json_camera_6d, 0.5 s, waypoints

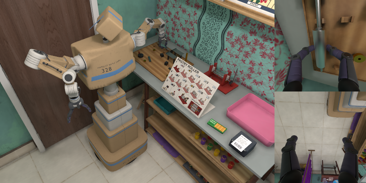R -366 152 1459, 1 72 69, 80 -42 42, 126, tips 0 -74 146, 0 74 147. L 273 -466 2370, 22 59 78, -77 60 -23, 29, tips 0 23 146, 0 -22 147. Base. Camera 1345, -2 -72 -69
{"right": {"position": [-0.366, 0.152, 1.459], "rotation": [-0.599, -0.549, 0.583, 0.801, -0.424, 0.423], "gripper": 0.126, "thumb": [0.000, -0.074, 0.146], "index": [0.000, 0.074, 0.147]}, "left": {"position": [0.273, -0.466, 2.370], "rotation": [0.597, 0.547, -0.586, -0.770, 0.595, -0.229], "gripper": 0.029, "thumb": [0.000, 0.023, 0.146], "index": [0.000, -0.022, 0.147]}, "base": [0.000, 0.000, 0.000]}

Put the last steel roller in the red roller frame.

{"right": {"position": [-0.367, 0.152, 1.459], "rotation": [-0.599, -0.549, 0.583, 0.801, -0.425, 0.423], "gripper": 0.126, "thumb": [0.000, -0.074, 0.146], "index": [0.000, 0.074, 0.147]}, "left": {"position": [0.274, -0.491, 2.343], "rotation": [0.598, 0.547, -0.587, -0.770, 0.596, -0.229], "gripper": 0.011, "thumb": [0.000, -0.013, 0.127], "index": [0.000, 0.026, 0.116]}, "base": [0.000, 0.000, 0.000]}
